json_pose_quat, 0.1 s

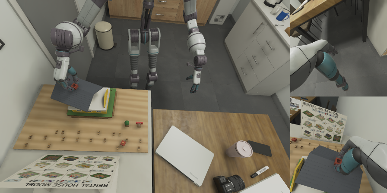R 442 -519 982, 10 16 -98, 82 -57 -1, 10, tips 21 36 153, 24 76 154, 9 56 79. L 304 390 621, -14 -9 -99, -99 -3 15, 119, tips 22 14 152, 30 -130 154, 6 -130 154. Base. Camera 964 -267 1661, -49 17 -85, 20 98 8
{"right": {"position": [0.442, -0.519, 0.982], "rotation": [0.047, -0.883, -0.459, -0.083], "gripper": 0.010, "thumb": [0.021, 0.036, 0.153], "index": [0.024, 0.076, 0.154], "middle": [0.009, 0.056, 0.079]}, "left": {"position": [0.304, 0.390, 0.621], "rotation": [0.082, 0.717, -0.692, -0.020], "gripper": 0.119, "thumb": [0.022, 0.014, 0.152], "index": [0.030, -0.130, 0.154], "middle": [0.006, -0.130, 0.154]}, "base": [0.000, 0.000, 0.000]}

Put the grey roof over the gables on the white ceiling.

{"right": {"position": [0.448, -0.482, 0.958], "rotation": [0.059, -0.825, -0.557, -0.080], "gripper": 0.000, "thumb": [0.023, 0.051, 0.149], "index": [0.027, 0.062, 0.150], "middle": [0.008, 0.055, 0.080]}, "left": {"position": [0.304, 0.390, 0.620]}}
